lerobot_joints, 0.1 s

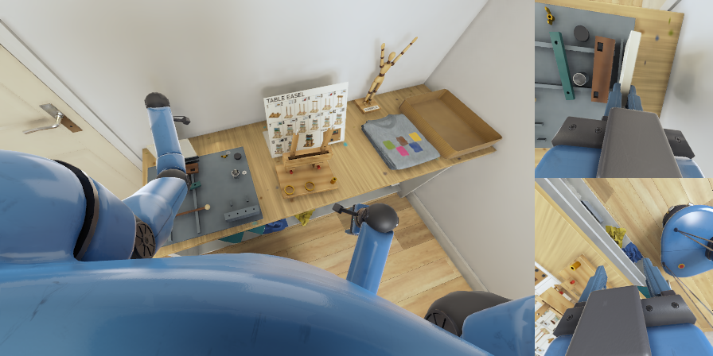R joints 6 -17 135 0 -103 85, 360 -244 889, 25 -3 -97, -97 2 -25, 66. L joints 32 36 68 -15 -101 79, 537 564 906, -9 24 -97, 91 41 2, 13. Torso joints 685. Base. Camera 94 15 1593, 47 10 -88, 21 -98 0
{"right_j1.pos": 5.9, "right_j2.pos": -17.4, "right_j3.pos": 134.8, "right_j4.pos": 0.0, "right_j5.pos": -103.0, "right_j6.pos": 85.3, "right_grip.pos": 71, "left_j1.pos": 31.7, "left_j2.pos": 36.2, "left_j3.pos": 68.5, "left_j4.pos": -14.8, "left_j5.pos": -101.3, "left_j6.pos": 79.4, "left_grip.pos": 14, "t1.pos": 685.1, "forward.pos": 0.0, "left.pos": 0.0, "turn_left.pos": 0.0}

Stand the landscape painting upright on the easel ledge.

{"right_j1.pos": 5.9, "right_j2.pos": -17.4, "right_j3.pos": 134.8, "right_j4.pos": 0.1, "right_j5.pos": -103.0, "right_j6.pos": 85.3, "right_grip.pos": 71, "left_j1.pos": 29.3, "left_j2.pos": 30.9, "left_j3.pos": 78.8, "left_j4.pos": -14.2, "left_j5.pos": -102.7, "left_j6.pos": 72.8, "left_grip.pos": 0, "t1.pos": 685.1, "forward.pos": 0.0, "left.pos": 0.1, "turn_left.pos": 0.0}
